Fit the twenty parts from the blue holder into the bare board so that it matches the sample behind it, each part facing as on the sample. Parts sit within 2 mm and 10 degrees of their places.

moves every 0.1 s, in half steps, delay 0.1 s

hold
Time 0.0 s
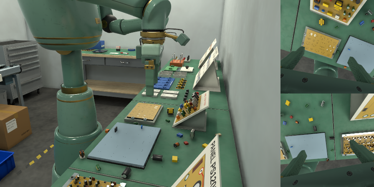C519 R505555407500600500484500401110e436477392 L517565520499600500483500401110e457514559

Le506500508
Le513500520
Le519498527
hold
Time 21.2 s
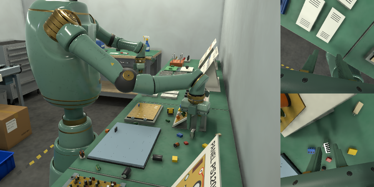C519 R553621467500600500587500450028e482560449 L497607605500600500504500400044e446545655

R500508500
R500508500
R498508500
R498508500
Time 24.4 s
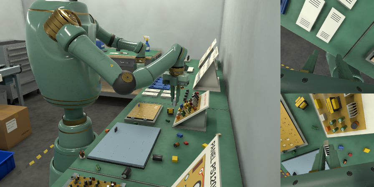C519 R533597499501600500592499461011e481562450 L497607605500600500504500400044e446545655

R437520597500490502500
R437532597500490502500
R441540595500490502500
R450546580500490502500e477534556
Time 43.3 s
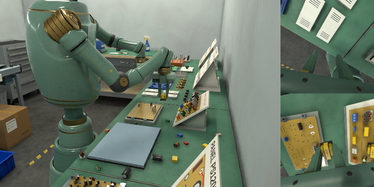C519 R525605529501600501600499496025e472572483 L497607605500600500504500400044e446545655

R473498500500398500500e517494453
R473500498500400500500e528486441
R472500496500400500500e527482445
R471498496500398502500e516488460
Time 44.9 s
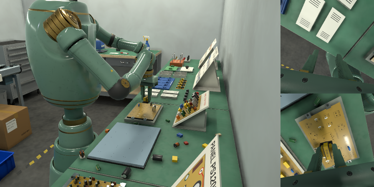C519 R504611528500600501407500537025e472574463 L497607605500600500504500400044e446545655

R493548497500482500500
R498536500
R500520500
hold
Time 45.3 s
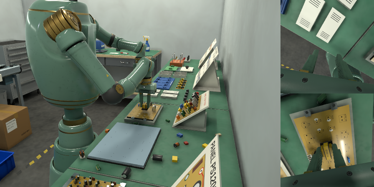C519 R503619527500600500404500529025e468577464 L497607605500600500504500400044e446545655

hold
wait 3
R500502500
R500504500
R500504500
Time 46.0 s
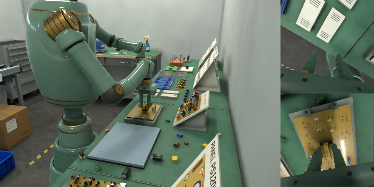C519 R503619527500600501404500530025e468577464 L497607605500600500504500400044e446545655

R500502500
R498504500
R498504500
R498506500
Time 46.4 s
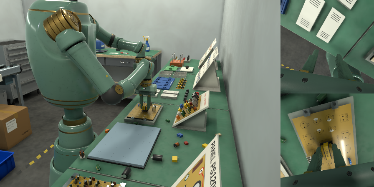C519 R503620527500600501404500529025e467578464 L497607605500600500504500400044e446545655

R500510500
R500500500
hold
hold
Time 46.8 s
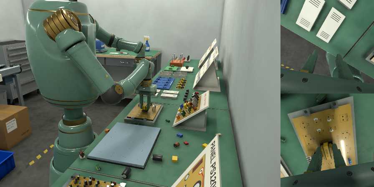C519 R503620527500600501404500529025e468578464 L497607605500600500504500400044e446545655

hold
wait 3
R498498500
hold
R498500498
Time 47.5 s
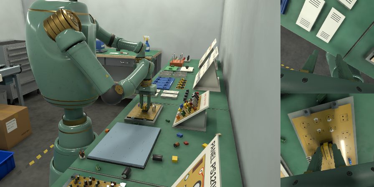C519 R503620528500600501404500529025e467578464 L497607605500600500504500400044e446545655

hold
R500502500
R500504500
R500508500
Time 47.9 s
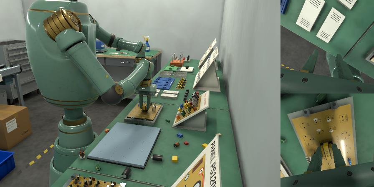C519 R503620527500600500404500529025e467578464 L497607605500600500504500400044e446545655

R500496500
hold
hold
hold
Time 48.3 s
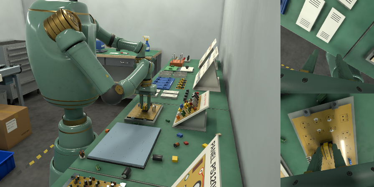C519 R503620527500600501404500529025e468578464 L497607605500600500504500400044e446545655

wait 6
R498502500
hold
R498504500
R500506500
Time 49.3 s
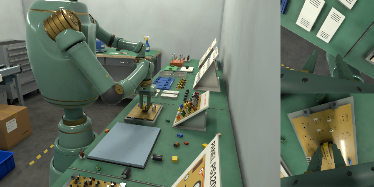C519 R503620527500600500404500529025e467578464 L497607605500600500504500400044e446545655

R500506500
hold
hold
R500500500500500500515
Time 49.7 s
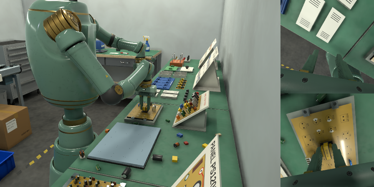C519 R503621527500600501404500529025e467578464 L497607605500600500504500400044e446545655

R500500500500500500507
hold
R498500500
R498496500
R498488500
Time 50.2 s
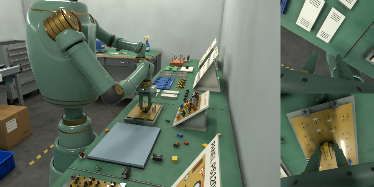C519 R503621527500600500404500529032e467578464 L497607605500600500504500400044e446545655

R500472498
R500456498
R504456491500510500500
R506470478500524500500
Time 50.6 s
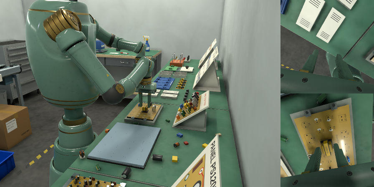C519 R503615527501600501405500530032e470575463 L497607605500600500504500400044e446545655

R512484459498548498500e502496469
R517494437498574498500e495498456
R521498424498592498500e490496445
R523498415499600496500e489492439
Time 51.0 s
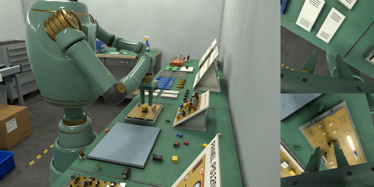C519 R506612517501600500425501566032e470575454 L497607605500600500504500400044e446545655

R522500413499602494500e487490437
R522500413499602494500e485490440
R524500413499604494500e484488444
R524498413499604494500e483488448
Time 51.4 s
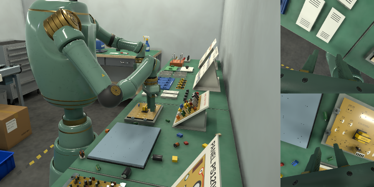C519 R511612499504600498489503599032e466572441 L497607605500600500504500400044e446545655

R524498413501604494500e481488451
R522500413500602492500e480488453
R524498413502602491500e480486455
R524498413502604491500e479486459
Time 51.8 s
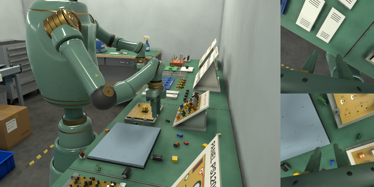C519 R516612481506600495560501580032e462570431 L497607605500600500504500400044e446545655

R524498413502604489500e480488463
R523498415502602489500e480488465
R522500413504602489500e481488467
R524498413506602489500e482488473
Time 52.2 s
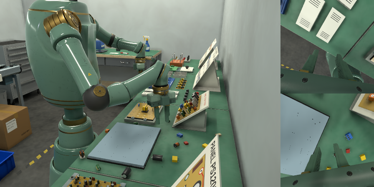C519 R521612463508599492598494518032e458567424 L497607605500600500504500400044e446545655

R524498413505602487500e483490477
R524498413505602487500e486492481
R525498415505602487500
R523498415505602487500
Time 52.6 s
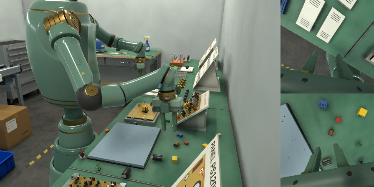C519 R526612445510599490583487446032e455565420 L497607605500600500504500400044e446545655

R524498413507602484500
R524498413509602484500
R524498413508602482500e500498498
R524496413508602482500e502500502
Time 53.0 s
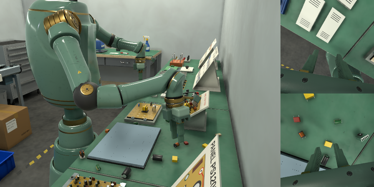C519 R532612426512599488523486404032e454564418 L497607605500600500504500400044e446545655

R523498415508600482500
R524498413508600482500
R522500424509590484500
R517506437507574484500
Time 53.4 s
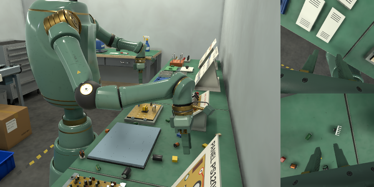C519 R536612408514598485452494413032e457563418 L497607605500600500504500400044e446545655

R513516456506552489500
R507530476503526493500
R504532491500510498500
R502526500
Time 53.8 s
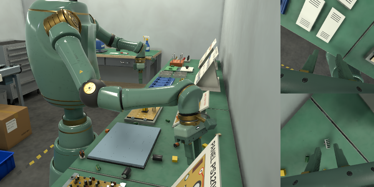C519 R539616400515598485426500433032e459563420 L497607605500600500504500400044e446545655

R500514502
R500504500500498498500
hold
hold
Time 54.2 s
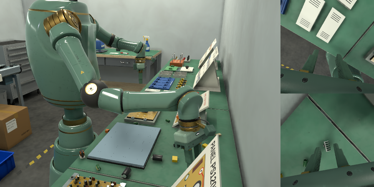C519 R539619400515598484426501433032e459563420 L497607605500600500504500400044e446545655

R498500500
R498502500500500500496
hold
R500506500
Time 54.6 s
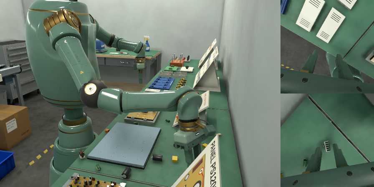C519 R539619400515598484426501433028e459563420 L497607605500600500504500400044e446545655

R500508500
R500510498
R502510498
R502510498
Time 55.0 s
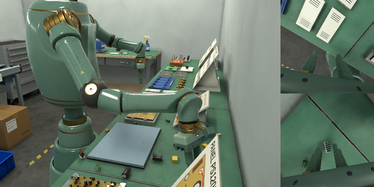C519 R539621400515598484426501433028e459563421 L497607605500600500504500400044e446545655

R502510498
R500510500
R500510500
R500508498
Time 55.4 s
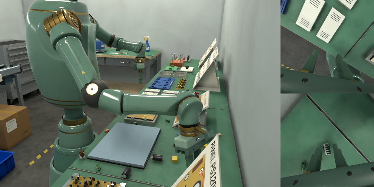C519 R539624400515598484426501433028e460564421 L497607605500600500504500400044e446545655

hold
hold
hold
hold
R500500500500502500479
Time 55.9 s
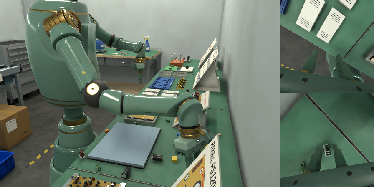C519 R540624399515598484426501433028e460564422 L497607605500600500504500400044e446545655

hold
hold
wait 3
R498490502500498500500
R497480507500496500500
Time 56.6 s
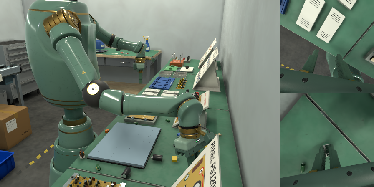C519 R540624400515598484426501433011e460564422 L497607605500600500504500400044e446545655

R494466522500488502500
R489458545501478506500
R482464578502462508500
R475480604502446510500
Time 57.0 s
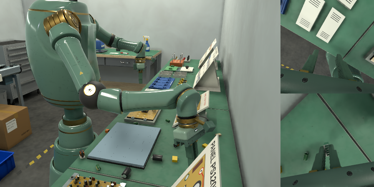C519 R538616409515598487437499422011e457565420 L497607605500600500504500400044e446545655

R470494619503438512500
R470498625503436512500
R470500627504436509500
R470500629506434507500
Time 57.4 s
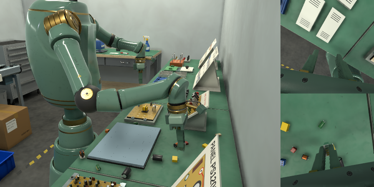C519 R532615434513599494478497403011e454569422 L497607605500600500504500400044e446545655

R468500629506434507500
R470500627505434505500
R470500627507434503500e508522535
R470500627506434501500e509522541
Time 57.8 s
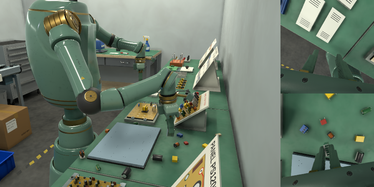C519 R526615460511599503525500403011e454572428 L497607605500600500504500400044e446545655

R470500627506434499500e514520544
R470498625506436499500e516518546
R470498627508436498500e517518552
R470498627507436496500e518518555
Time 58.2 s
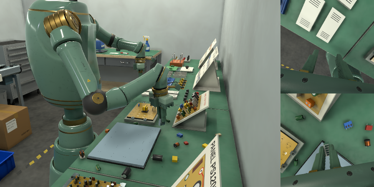C519 R519615487509599512566503425011e457576438 L497607605500600500504500400044e446545655

R472498625507436492500e516516558
R472498618507438492500e515514558
R475498602507448492500
R480500580507460494500
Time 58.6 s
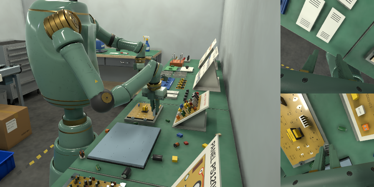C519 R514615511507598519592501460011e461579450 L497607605500600500504500400044e446545655

R490504547503476495500
R496508519502490498500
R497508505
R498506500
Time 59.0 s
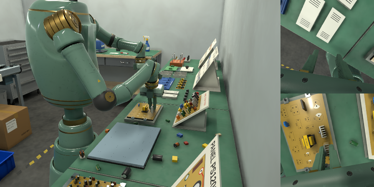C519 R512616518507597521596500471011e461580453 L497607605500600500504500400044e446545655

hold
hold
hold
R498500500
R498502500500498498500
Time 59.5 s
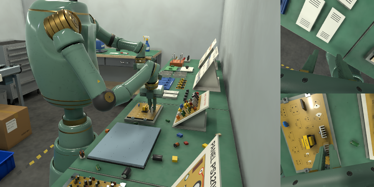C519 R512617518507597521596500471011e461580453 L497607605500600500504500400044e446545655

R498504500
R500504498
R500504498
R500504498
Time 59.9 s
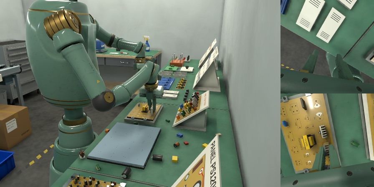C519 R512617518507597521596499471011e460580453 L497607605500600500504500400044e446545655

R500506500
R500506500
R500506500
hold
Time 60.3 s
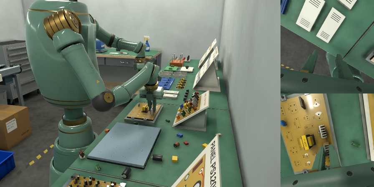C519 R512619518507597521596499472011e460581453 L497607605500600500504500400044e446545655

hold
R498500500500500500525
hold
hold
hold
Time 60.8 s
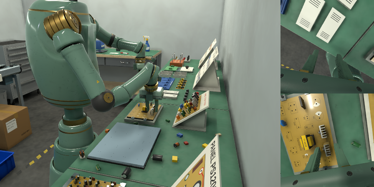C519 R512619518507597521596499472036e460581453 L497607605500600500504500400044e446545655

hold
R500494498
R496488493
R485484477499506504500
R469484460496510509500
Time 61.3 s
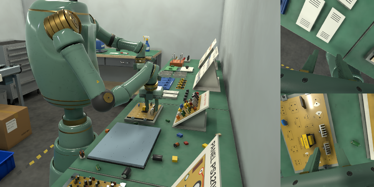C519 R511617516507598521595500470036e460580451 L497607605500600500504500400044e446545655

R447490436491516514500
R431496417487522517500e465494434
R420500405486526521500e459488423
R417502401486528521500e459476415
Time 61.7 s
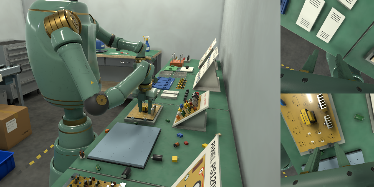C519 R498616500498599514590508456036e453579438 L497607605500600500504500400044e446545655

R419502399484528522500e461466412
R417502399482528520500e459460415
R417500399482528520500e458454417
R417500397480528521500e454446418
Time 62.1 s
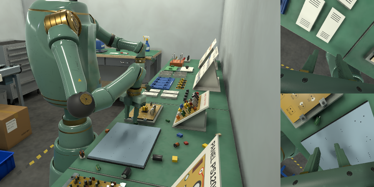C519 R481616479487599504577513438036e444571420 L497607605500600500504500400044e446545655

R417500397479526519500e453438422
R417500399479526519500e450434429
R417500399479528517500e449428435
R417498399477528517500e452418439
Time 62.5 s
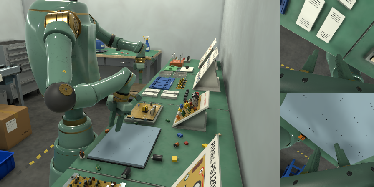C519 R464617458474597494562512422036e433558405 L497607605500600500504500400044e446545655

R417498401477526515500
R422498404476524513500
R433500418480520512500
R449502435484516510500
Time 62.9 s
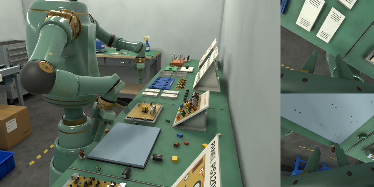C519 R448617439464592485546504412036e426538395 L497607605500600500504500400044e446545655

R467512460489510506500
R481520479
R490520492
R495516497
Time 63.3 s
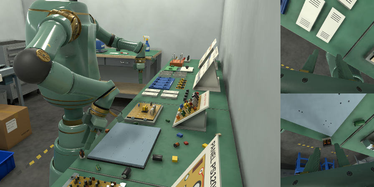C519 R444620433460590482542501409036e425535393 L497607605500600500504500400044e446545655

hold
hold
hold
R500500500501502496504
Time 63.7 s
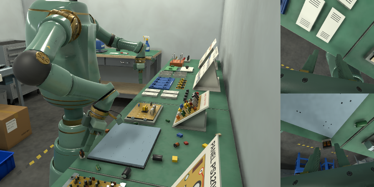C519 R443621433460590482542501409036e425536394 L497607605500600500504500400044e446545655

R498502498504502489500
R493504497506500482500
R495504497510498479500
R496504499510500481500
